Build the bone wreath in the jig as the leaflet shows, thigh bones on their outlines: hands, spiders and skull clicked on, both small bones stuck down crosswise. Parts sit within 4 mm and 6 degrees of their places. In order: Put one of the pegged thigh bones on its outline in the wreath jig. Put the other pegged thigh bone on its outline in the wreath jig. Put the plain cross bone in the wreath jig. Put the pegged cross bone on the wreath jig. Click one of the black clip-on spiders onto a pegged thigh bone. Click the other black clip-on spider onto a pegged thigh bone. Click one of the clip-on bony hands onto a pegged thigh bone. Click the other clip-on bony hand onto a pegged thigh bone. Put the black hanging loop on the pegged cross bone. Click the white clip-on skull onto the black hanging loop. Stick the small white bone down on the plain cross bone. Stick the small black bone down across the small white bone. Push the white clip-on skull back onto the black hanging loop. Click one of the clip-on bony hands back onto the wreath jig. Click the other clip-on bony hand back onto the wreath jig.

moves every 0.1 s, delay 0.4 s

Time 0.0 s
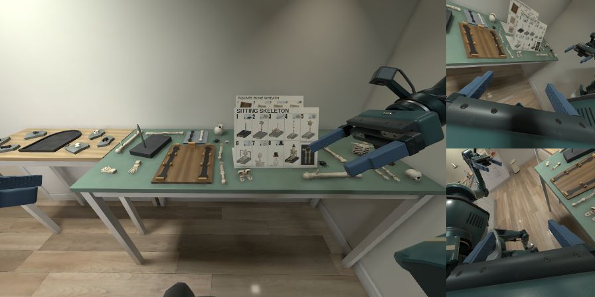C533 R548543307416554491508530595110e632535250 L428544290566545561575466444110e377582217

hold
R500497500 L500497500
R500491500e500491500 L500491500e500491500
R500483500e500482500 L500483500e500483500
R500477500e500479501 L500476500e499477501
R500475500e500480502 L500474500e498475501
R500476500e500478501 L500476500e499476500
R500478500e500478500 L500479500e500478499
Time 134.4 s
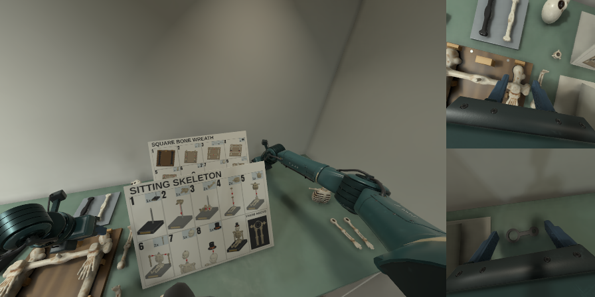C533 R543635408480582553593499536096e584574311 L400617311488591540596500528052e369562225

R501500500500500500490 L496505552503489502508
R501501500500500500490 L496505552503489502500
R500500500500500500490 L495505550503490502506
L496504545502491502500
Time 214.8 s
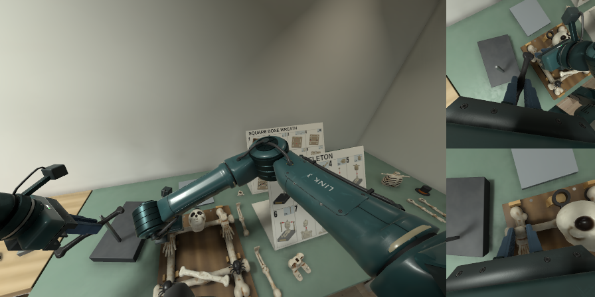C533 R455628317490592538597501523024e527551319 L424589299524589539586499449015e366544216

R499512502
R499517503
R499522504
R500523504
hold
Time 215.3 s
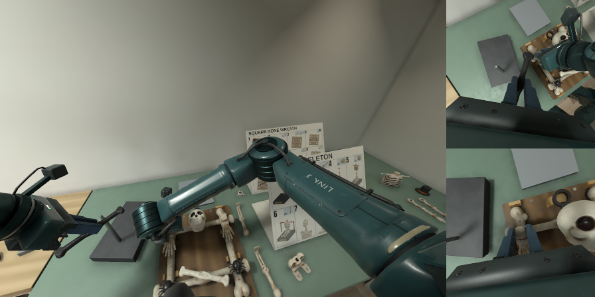C533 R454628317490591539597501523024e527552319 L424589299524589540586500449015e366544217

hold
R500518502
R500517502
R501510500
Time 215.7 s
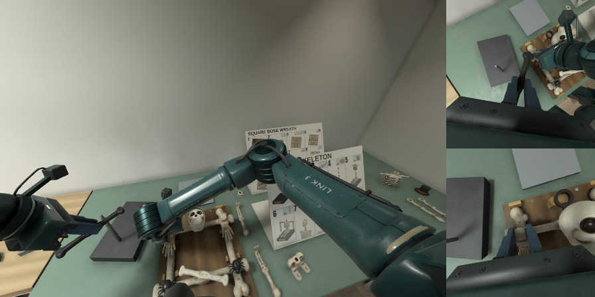C533 R454629318489591540597501524024e526553319 L424589299524589540586500449015e366544217

R501502498
R501498497
R501496498
R500495498
R500496499
hold
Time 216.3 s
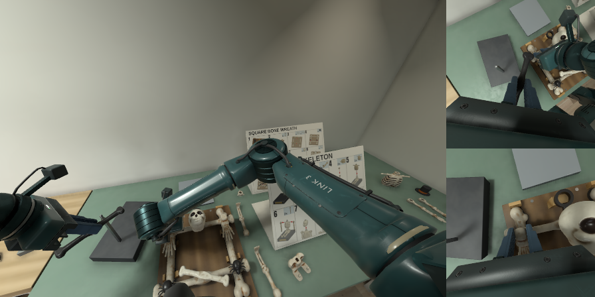C533 R454629317489591539597501524024e527553318 L424589299524589539586499449015e366544216

L500501500
hold
hold
R501502500
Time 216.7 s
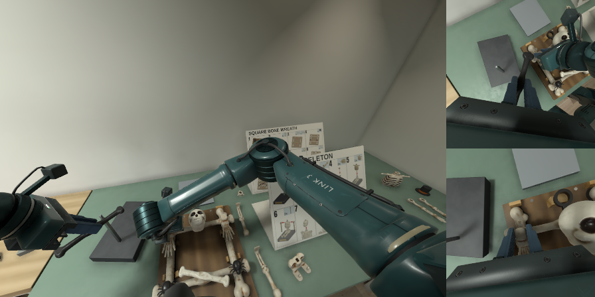C533 R454628317489592539597502524024e527552319 L424588299524589539586499449015e366544216

R501504500
R500504500
R500503499500500499515
hold
hold
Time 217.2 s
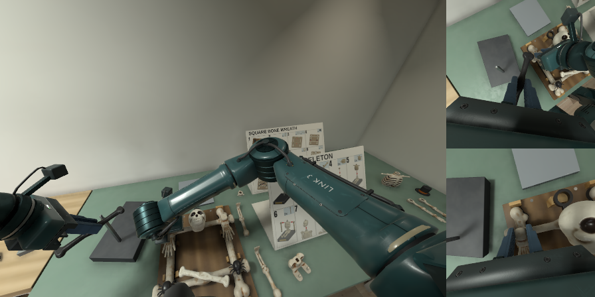C533 R454628317489592538597502523024e527552319 L424589299524589539586499449015e366544216

R500501500
hold
hold
R500486500e502489502
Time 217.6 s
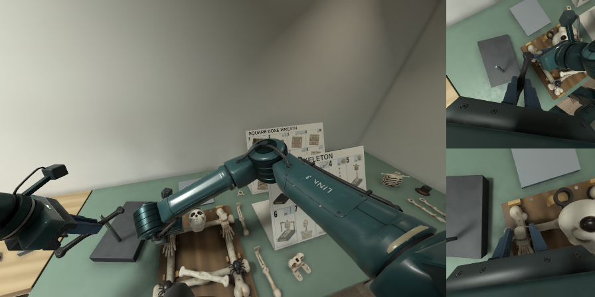C533 R454629317490592538597501523039e527553318 L424589299524589539586499449015e366544217

R501471500500499500500e505480504
R507461502e511473506
R515459503500498500500e520474508
R526460506501495500500e532474509
R536466508502494500504e543475509 L503501500500501500500
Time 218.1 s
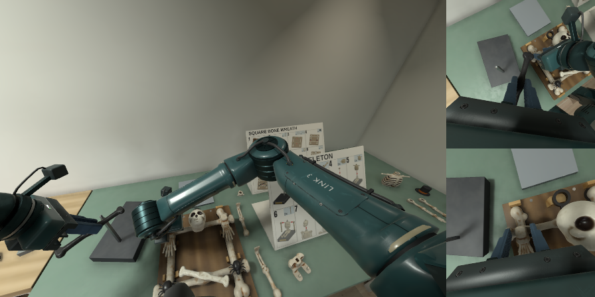C533 R455625317490592538597501523039e527551319 L424589299524589539586499449015e366544216

R543473509501494500500 L515505500500502501500
R547480509501493500505 L530509500500504501500
R550488511502493500500 L543514500500505501500e502503536
R552496511502493500506 L550516498500506500500
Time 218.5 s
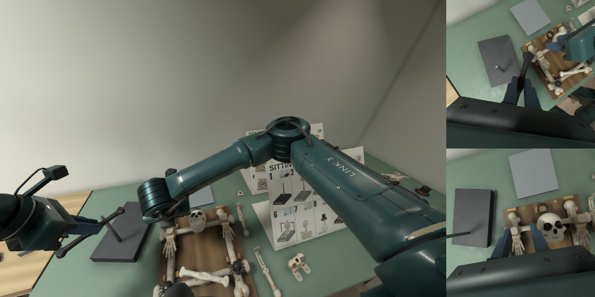C533 R463609319488591539596501529040e536540322 L424589299524589539586499448015e366544216

R552499511501493500500 L553516497500506500500
R551500510501494500504e562498484 L553517495499506500500
R546501509501495499500e554497481 L553516493499506501500
R540501508501495499500 L552516491500506501500
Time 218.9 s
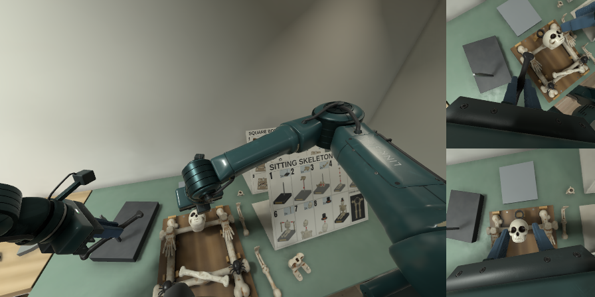C533 R483601323483590540592501538052e559533324 L438593299526589538582500443015e367546226

R529500506501496500500 L551516488500505500500
R519499504 L551515486500505500500
R509500502 L550516485500506500500e540518543
R503501501500500499503 L547518487500506500500e541518537
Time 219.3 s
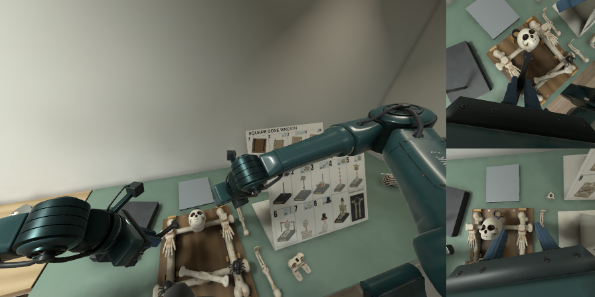C533 R504600327479589540588500547058e585532317 L461600296528590534577500436015e373551249

L535524490500504500500e533521523
L522529493500502500500
R499499500 L509525496500501500500
R499499500500500500503 L502517498
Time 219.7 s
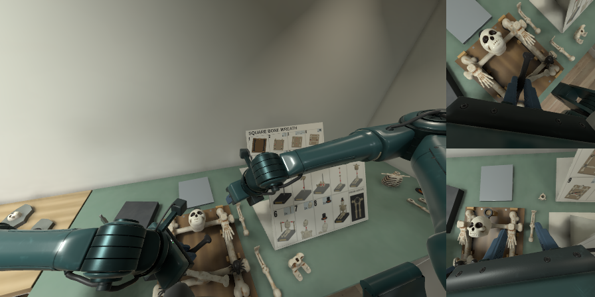C533 R511600328478589540587500549058e596533311 L483607290531590532571500430015e388560269

L500509500
hold
hold
hold
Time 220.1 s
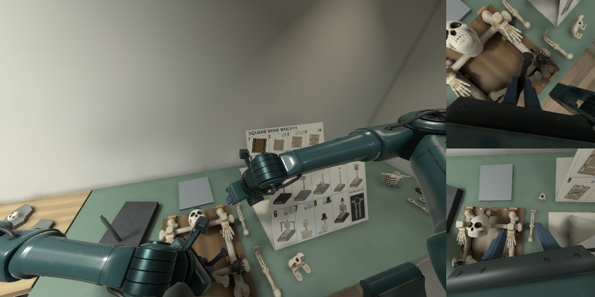C533 R511600329478589540587499549061e596533312 L491618288532590531569500428015e398568275

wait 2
L496505499500501499500
L493510498500502498500
L494510498
L498507499500501500500
L500505500
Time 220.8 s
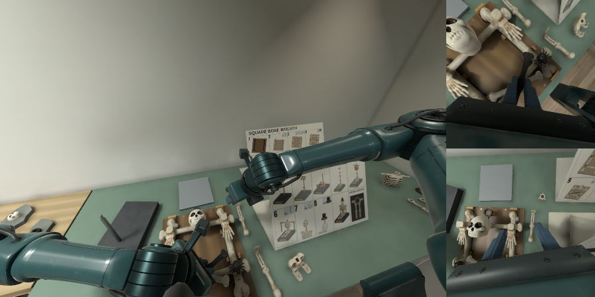C533 R511600329478589540587499549061e596533312 L491619288532590531569500428015e398570275

hold
hold
L500501500500500500505
L499500500500500500511
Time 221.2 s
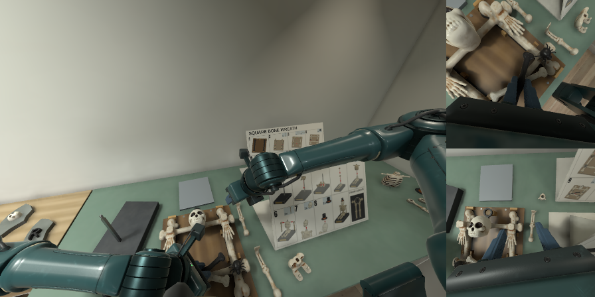C533 R511600329478589540587499549061e596533312 L489623287534589530568499427015e395571271

hold
hold
hold
L501499501
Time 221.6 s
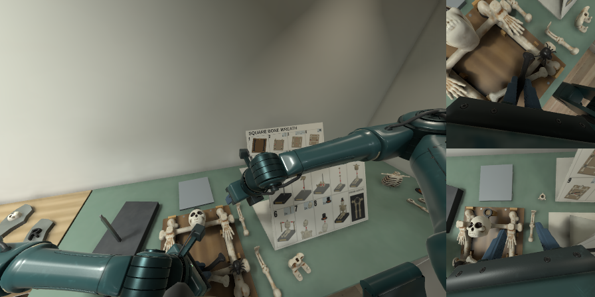C533 R511600329478589540587499549061e596533312 L489623287534589530568499426015e395571271

L500493500
L500488500
L501490501
L502496502
hold
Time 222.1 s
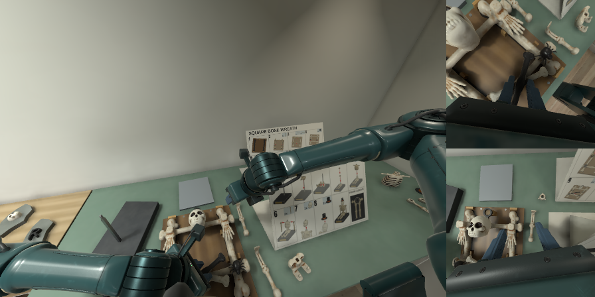C533 R511600329478589540587499549061e596533312 L489623287534589530568499426026e395571271

hold
L500500500500500500474
hold
hold
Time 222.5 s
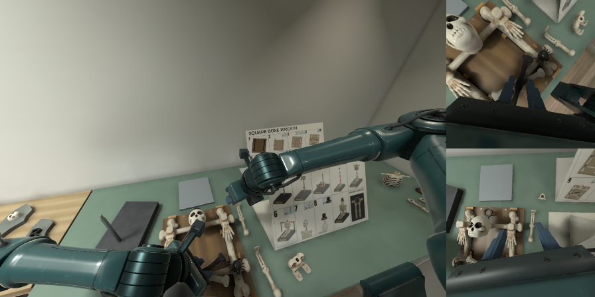C533 R511600329478589540587499549061e596533312 L489619288534589530568499426026e395570272

hold
hold
hold
hold
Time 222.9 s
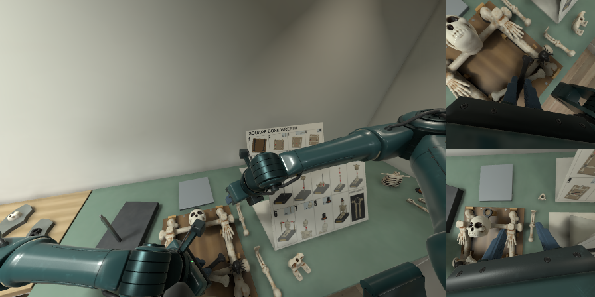C533 R511600329478589540587499549061e596533312 L489619288534589530568499426011e395570272

L500502500
L500505500
L500507500
L501507501
L501509501
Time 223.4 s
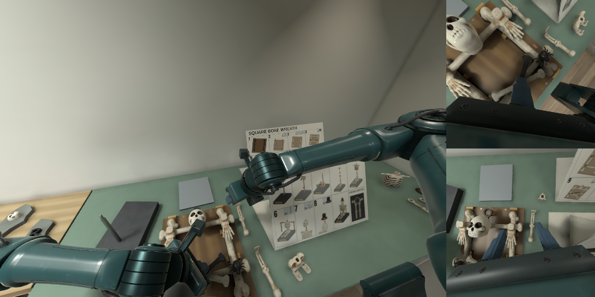C533 R511600329478589540587499549061e596533312 L489619288534589530568499426000e395570272

L501511501e502502501
L501512501
hold
hold
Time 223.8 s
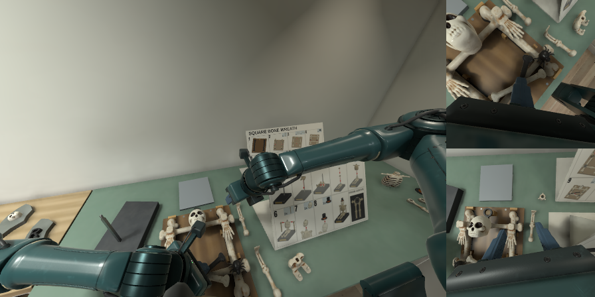C533 R511600329478589540587499549061e596533312 L489621288534589531568500426000e396571272

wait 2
R500486501 L500508501
R500470501 L500504500
R500458500e506479493 L500498500
R500452500e506474491 L499491499499500500510
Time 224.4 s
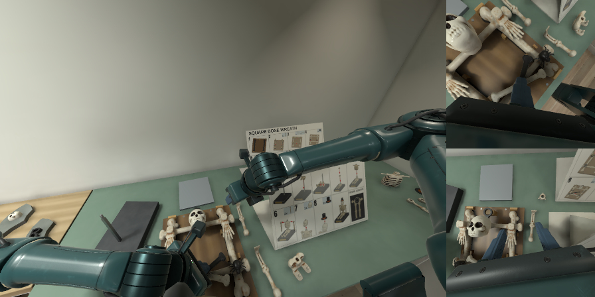C533 R511600329478589540587499549061e596533312 L490621288534589531568500426000e396570273

R500454500 L500477500500500500507
R500461500499500500500 L500466500500500500519
R500472500 L501465501
R500482500 L501469501500500500527
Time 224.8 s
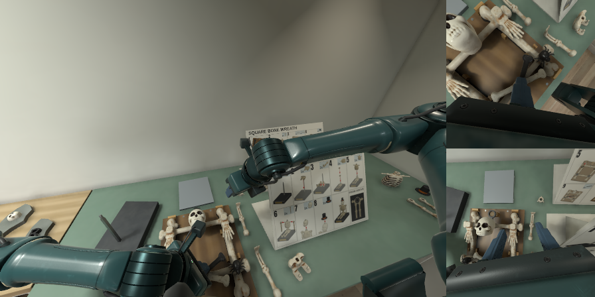C533 R511589328478589540587499549061e597528310 L489620288534589530568499426000e396569272

R500491500 L501473501
L501476501500500500525
L501477501e503481506
L501478501500500500516
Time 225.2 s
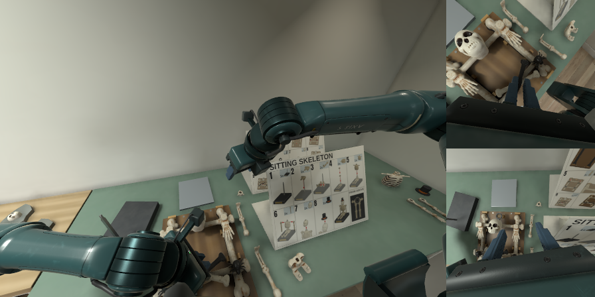C533 R511573329478589539587500549061e598520307 L489608288534589530568499426017e396563275

L501482501
L500487500
L500492500
hold
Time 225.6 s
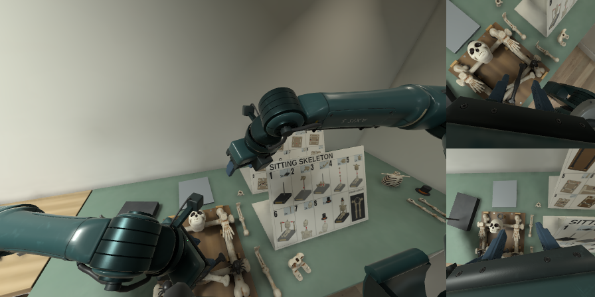C533 R511570329478589539587499549061e598519307 L489597288534589530567499426051e396556278

hold
L500500501
hold
hold
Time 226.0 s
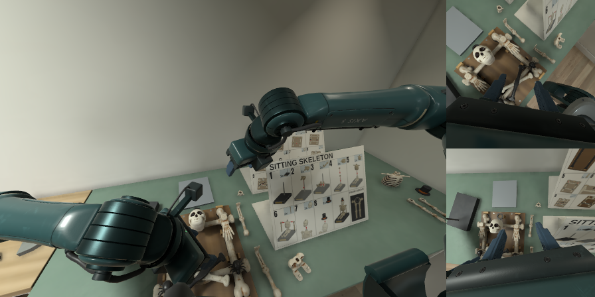C533 R511570329478589539587499549061e598519307 L490591288534589530567499426059e397552279

hold
hold
hold
hold
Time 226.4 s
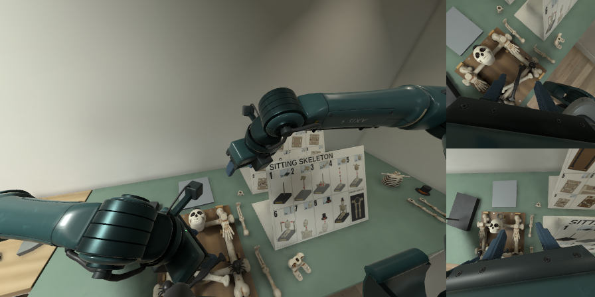C533 R511570329478589539587499549061e598520307 L490591288534589530567499426059e397551279

hold
hold
hold
hold
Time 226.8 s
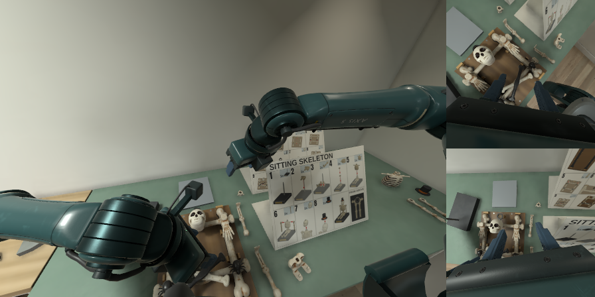C533 R511570329478589539587499549061e598520307 L490591288534589530567499426059e397551279

done
